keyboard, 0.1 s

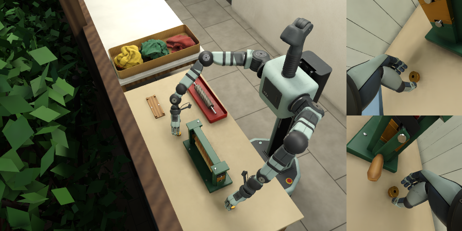R -101 1441 1024, 0 100 -2, -12 -2 -99, 43, tips 12 11 104, 18 67 105, 3 67 106, -11 67 102. L 174 1442 554, 0 100 0, 92 0 38, 43, tips 13 -12 104, 17 -67 105, 3 -67 106, -11 -67 102. Base. Camera 1487, -7 78 62, 100 9 0

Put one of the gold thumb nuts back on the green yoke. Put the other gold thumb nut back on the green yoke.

R> f5 x1 L> f5
